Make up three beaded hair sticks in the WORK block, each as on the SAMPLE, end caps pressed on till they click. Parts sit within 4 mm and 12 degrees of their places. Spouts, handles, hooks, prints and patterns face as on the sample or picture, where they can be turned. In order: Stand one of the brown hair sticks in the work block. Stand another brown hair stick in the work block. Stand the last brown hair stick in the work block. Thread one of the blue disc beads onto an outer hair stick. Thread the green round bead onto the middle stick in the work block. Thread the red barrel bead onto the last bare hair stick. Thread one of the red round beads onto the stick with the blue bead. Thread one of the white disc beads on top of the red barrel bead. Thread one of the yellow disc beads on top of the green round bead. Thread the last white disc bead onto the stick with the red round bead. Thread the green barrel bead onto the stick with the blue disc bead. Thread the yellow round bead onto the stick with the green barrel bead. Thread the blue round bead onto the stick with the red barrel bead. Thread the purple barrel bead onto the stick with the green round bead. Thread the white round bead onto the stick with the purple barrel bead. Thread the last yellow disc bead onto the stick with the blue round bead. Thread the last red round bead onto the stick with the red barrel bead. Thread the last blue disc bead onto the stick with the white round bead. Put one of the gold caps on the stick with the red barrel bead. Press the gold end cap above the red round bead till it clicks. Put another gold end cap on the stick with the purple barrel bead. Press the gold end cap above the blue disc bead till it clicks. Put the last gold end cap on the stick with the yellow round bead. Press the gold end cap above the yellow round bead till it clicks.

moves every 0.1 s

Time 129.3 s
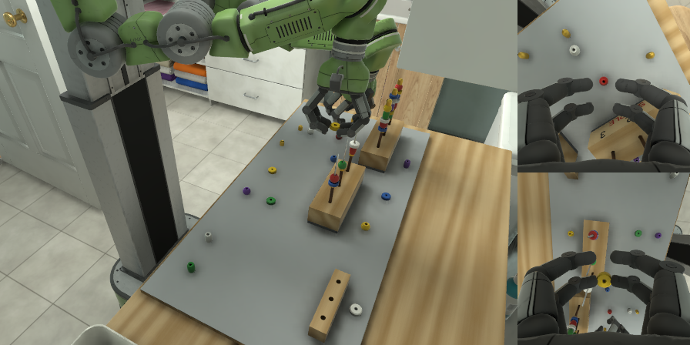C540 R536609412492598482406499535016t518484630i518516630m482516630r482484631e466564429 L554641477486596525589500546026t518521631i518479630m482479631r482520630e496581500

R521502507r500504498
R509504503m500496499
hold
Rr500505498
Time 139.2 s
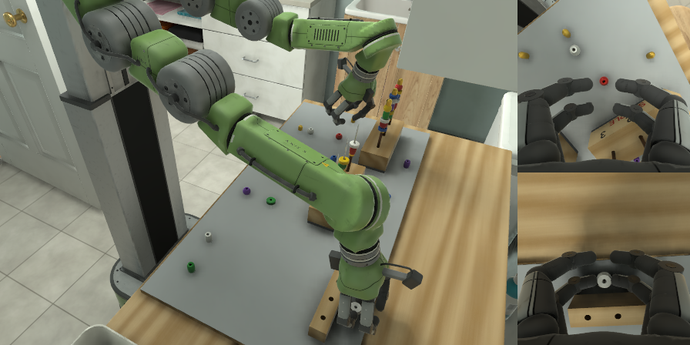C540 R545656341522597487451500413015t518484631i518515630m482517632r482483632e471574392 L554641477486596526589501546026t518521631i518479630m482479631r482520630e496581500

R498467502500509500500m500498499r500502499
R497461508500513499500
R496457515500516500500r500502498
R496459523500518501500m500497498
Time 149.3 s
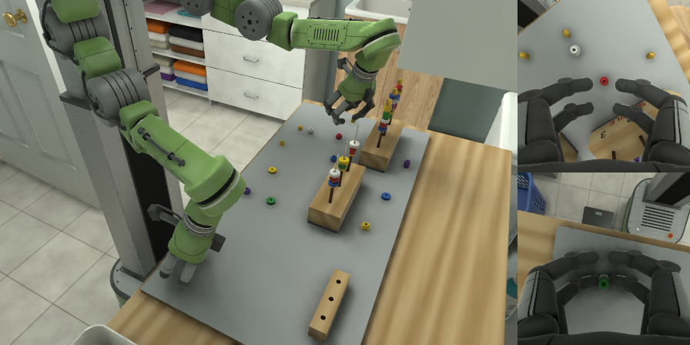C540 R459658366466593509525500597009t518487630i518513630m482514631r482485631e429593417 L554641477486596525589501546026t518521631i518479630m482479631r482520630e496581500

R499492501r500502500
R501483501500499500500
R507476504500494500500
R515473508500489500500m500498499r500502499
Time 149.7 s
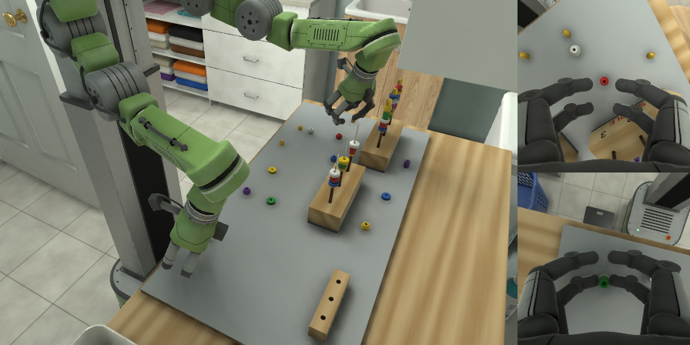C540 R460652366465594508521500598010t518487630i518513630m482514632r482486632e429590418 L554641477486596526589500546026t518521631i518479630m482479631r482520630e496581500

R525472513500486500500
R533472516500484500500
R536474518500482501500r500503498
R537476518500482500500m500497498
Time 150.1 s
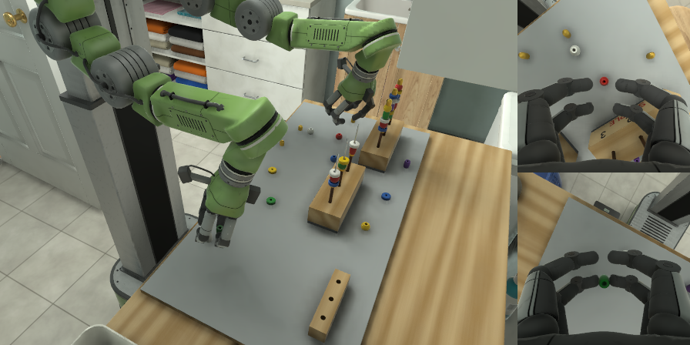C540 R476639373464593497494500600010t518487630i518513630m482514632r482486631e434583419 L554641477486596526589500546026t518521631i518479630m482479631r482520630e496581499

R538476518500483500500
R537476518500483500500
R537476518501483500500
R537476518501483499500
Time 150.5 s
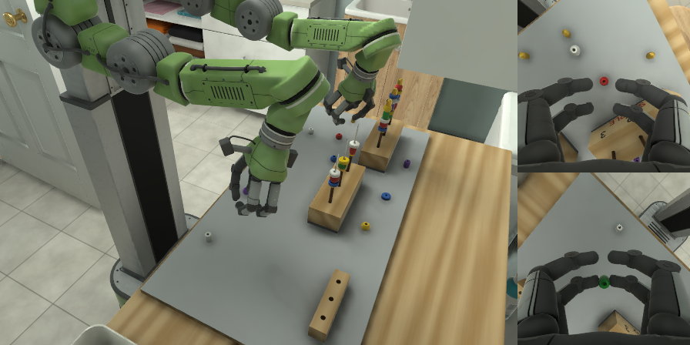C540 R493628381465593489468500595010t518487630i518513630m482514631r482486631e443575419 L554641477486596526589500546026t518521631i518479630m482479631r482520630e496581500

R538477518500483499500
R538476518500482499500
R538476518500483500500m500497498
R538476518500483500500
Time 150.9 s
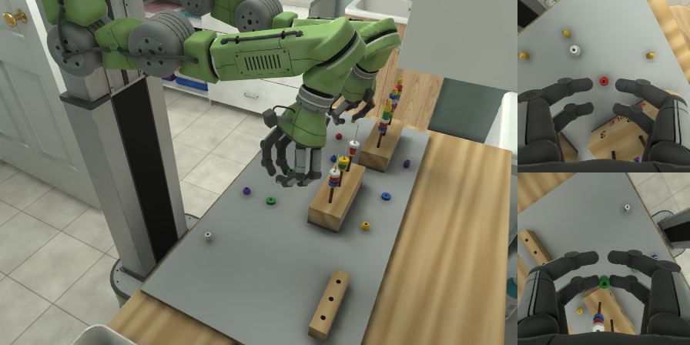C540 R510618388469593480444500583010t518487630i518513630m482514631r482486631e453568421 L554641477486596526589500546026t518521631i518479630m482479631r482520630e496581500

R538476519500482499500r500503498
R539477519501482499500
R539479519501483499500m500497499
R537482518500484499500
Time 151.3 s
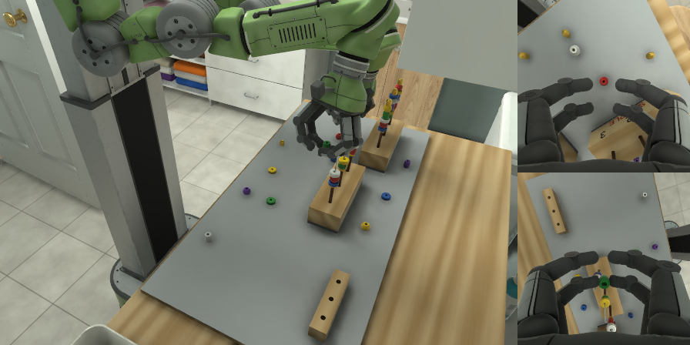C540 R528609396476593473424499566010t518487630i518513630m482514631r482487630e465560424 L554641477486596525589500546026t518521631i518479630m482479631r482520630e496581500

R528492514500487499500m500496499
R518501509500491499500
R508503504500496499500
R501501501
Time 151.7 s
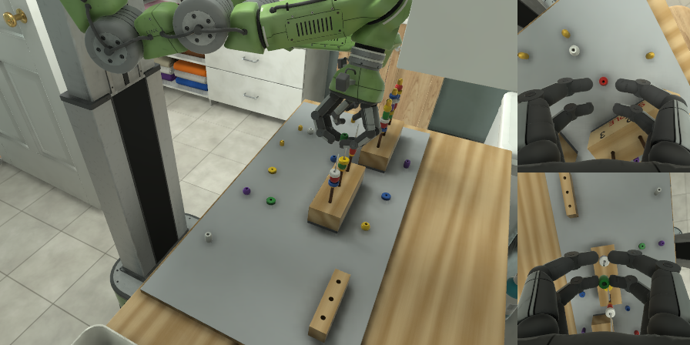C540 R535609400479593470418500557010t518487630i518513630m482513631r482486630e472559427 L554641477486596525589501546026t518521631i518479630m482479631r482520630e496581500

Rr500504499
Rm500496498
hold
hold
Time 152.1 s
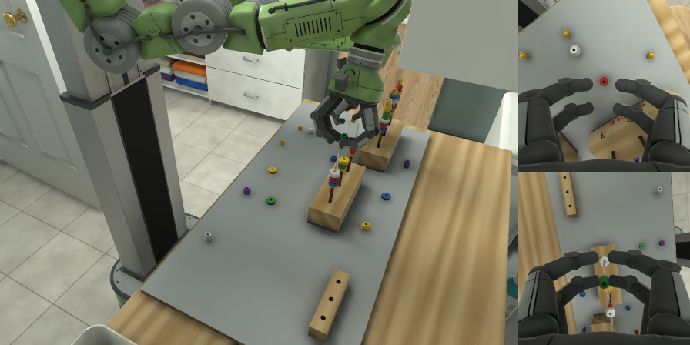C540 R535609400479593470418500557010t518487630i518513630m482513631r482487631e471559427 L554641477486596525589501546026t518521631i518479630m482479631r482520630e496581500

hold
R498500499
Rr500504498
hold
hold
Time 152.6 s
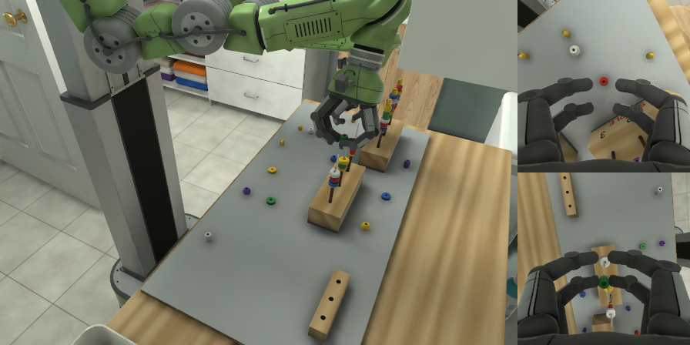C540 R535609400479593470418500557010t518487630i518513630m482513631r482487631e471559427 L554641477486596525589501546026t518521631i518479630m482479631r482520630e496581500

R496502496
R493505492
R493506492
R494505494
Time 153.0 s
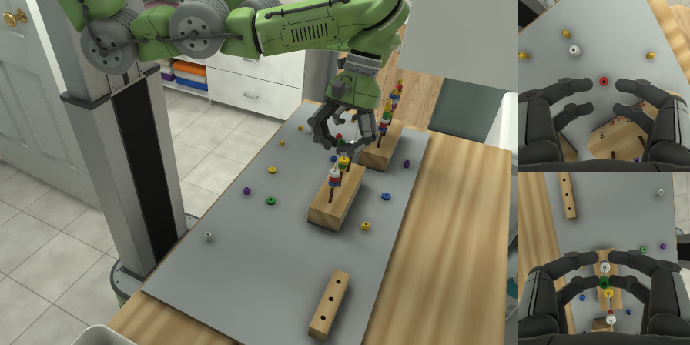C540 R533611397480593470418500557010t518487630i518513630m482513631r482487631e470561426 L554641477486596525589501546026t518521631i518479630m482479631r482520630e496581500

R496506497
R498506499r500505498
R499507500
R499508500m500496497
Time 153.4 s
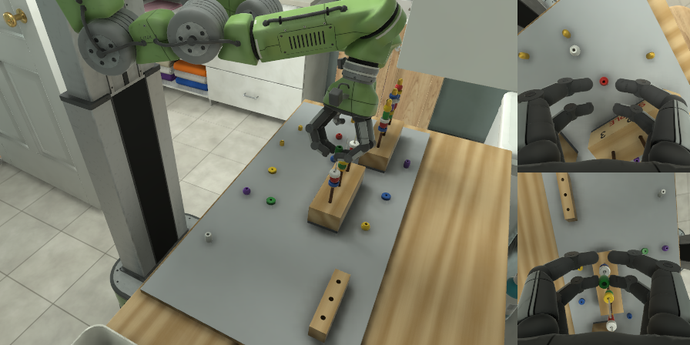C540 R533614396479593470418500557010t518487630i518513630m482513631r482487631e469563425 L554641477486596525589501546026t518521631i518479630m482479631r482520630e496581500

R498514500500499500500
R498519500
R499520501
R499516501t500497500i500503500m500499498r500501498
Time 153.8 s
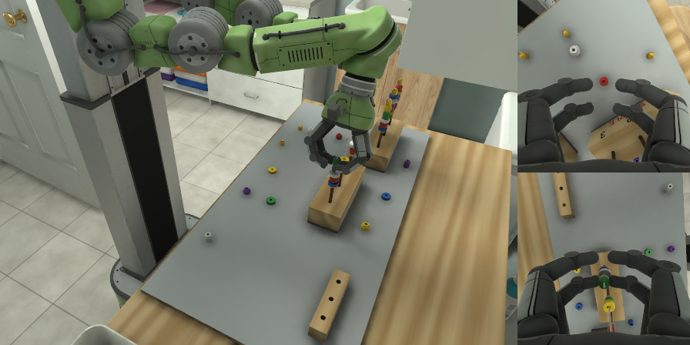C540 R533620396479593470417500556010t518487630i518513630m482513630r482487631e469568425 L554641477486596525589501546026t518521631i518479630m482479631r482520630e496581500

R499509501t500495500i500505500m500502499r500498498
R499502500m500502499r500497498
Rm500502499r500497499
Rm500502500r500497500
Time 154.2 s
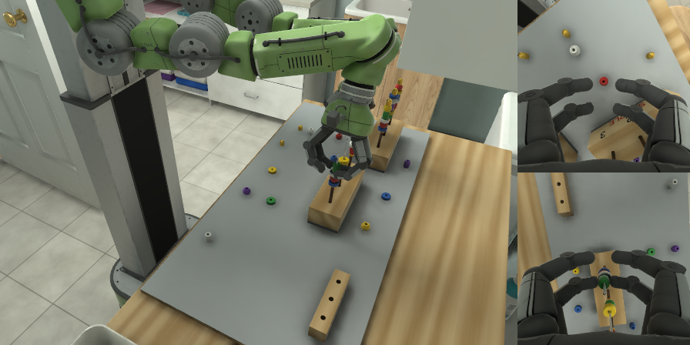C540 R533624396480593470417500556019t518482630i518517630m482515629r482485629e469570425 L554641477486596525589501546026t518521631i518479630m482479631r482520630e496581500

Rm500502501r500498501
Rm500502502r500499502
hold
hold
R498489500e502498499
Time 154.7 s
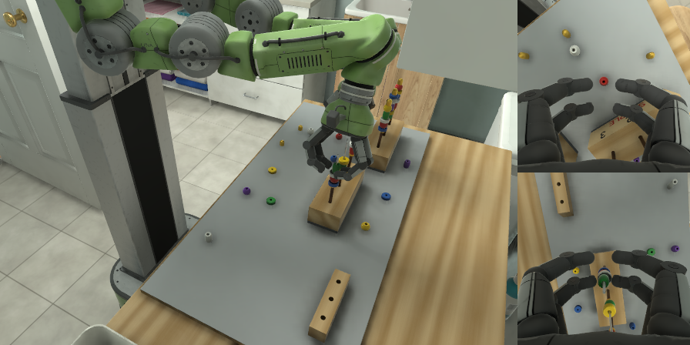C540 R533624396480593470417500556020t518482630i518518630m482518630r482482631e469570425 L554641477486596525589501546026t518521631i518479630m482479631r482520630e496581500

R499478500t500498500i500503500m500503500r500497500e502492499
R503470498500497499500t500497500
R507467496501492499500
R514474493501488500500
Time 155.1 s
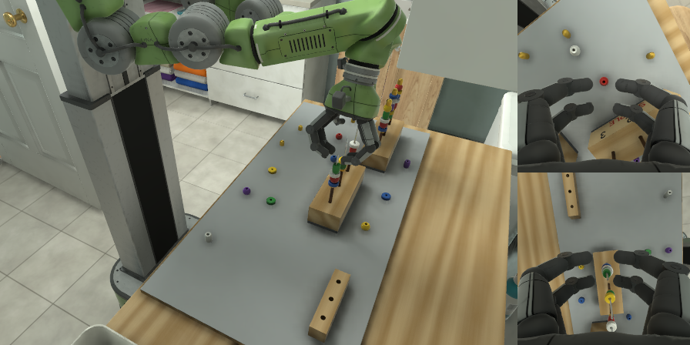C540 R535612395482594470414500552025t518479630i518520630m482520631r482480631e470564425 L554641477486596525589501546026t518521631i518479630m482479631r482520630e496581500

R520483491501484500500i500501500
R523494489502482499500
R524502489502482499500
R521510490502482499500
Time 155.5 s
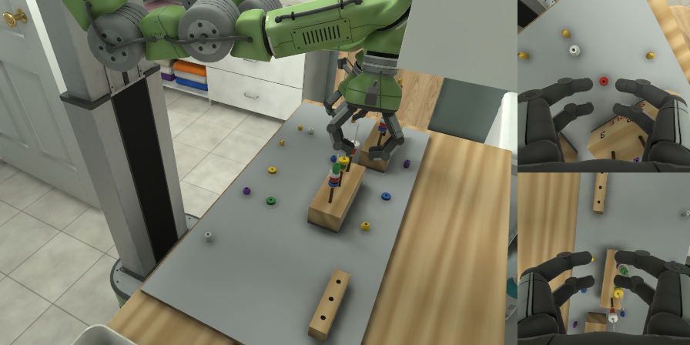C540 R545609391490594469404499529026t518479630i518521631m482521631r482479631e475561423 L554641477486596525589501546026t518521631i518479630m482479631r482520630e496581500

R517517493502482499500
R513522495502482498500
R510524496502482498500
R507526497501482499500
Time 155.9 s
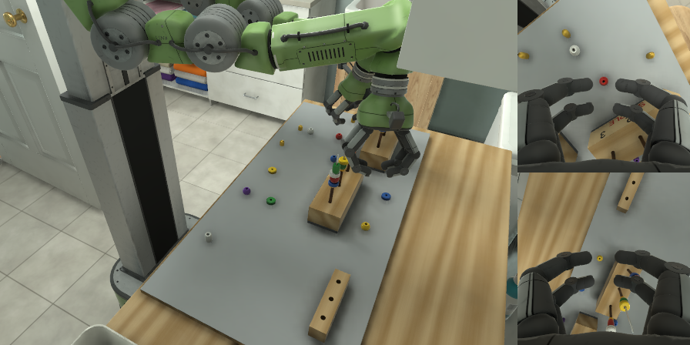C540 R552618388499595470400499502026t518479630i518521631m482521631r482479631e477566421 L554641477486596525589501546026t518521631i518479630m482479631r482520630e496581500

R506527498501482499500
R505527498502482499500
R504526499502482500500
R504526500502482500500
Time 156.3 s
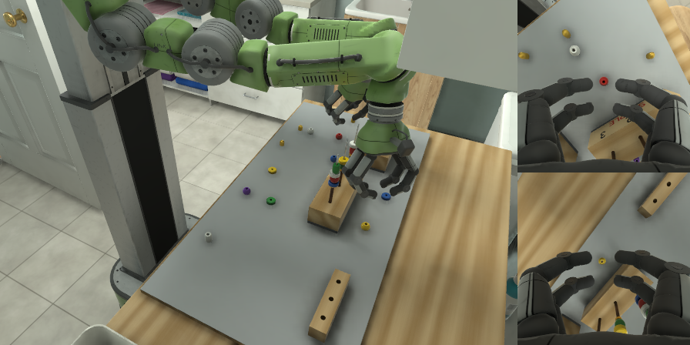C540 R555628388505596473402499478026t518479630i518521631m482521631r482479631e475571420 L554641477486596525589501546026t518521631i518479630m482479631r482520630e496581500

R503526500502482500500
R502526501502482500500
R501526501502482500500
R501526501502483500500
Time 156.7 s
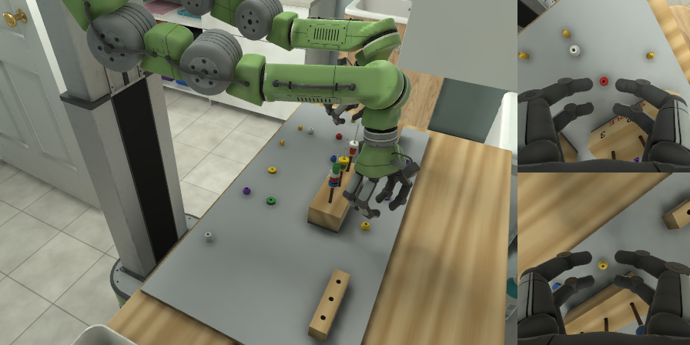C540 R557640388511597478412499452026t518479630i518521631m482521631r482479631e474576419 L554641477486596525589501546026t518521631i518479630m482479631r482520630e496581500

R501524501501484500500
R500519502501487500500
R499513501501490500500
R499506501
